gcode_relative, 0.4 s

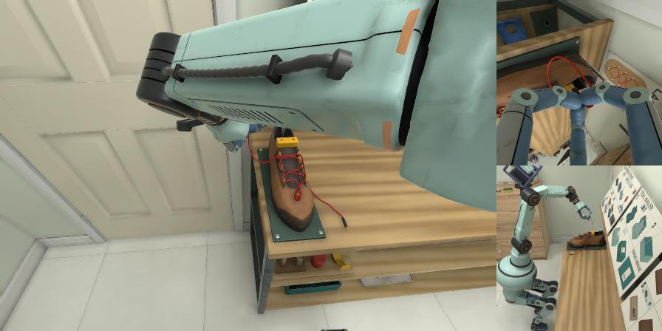R 491 171 1006, 57 -38 -73, 61 -41 68, 1, tips 0 -5 130, 10 4 133, -10 3 133. Base. Head -5 46. Camera 91 203 1305, 70 -6 -72, -8 -100 0

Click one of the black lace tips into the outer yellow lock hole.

G91 G1 X15.5 Y-48.0 Z-9.2 A-2.9 B-3.8 C-0.5 S0.0
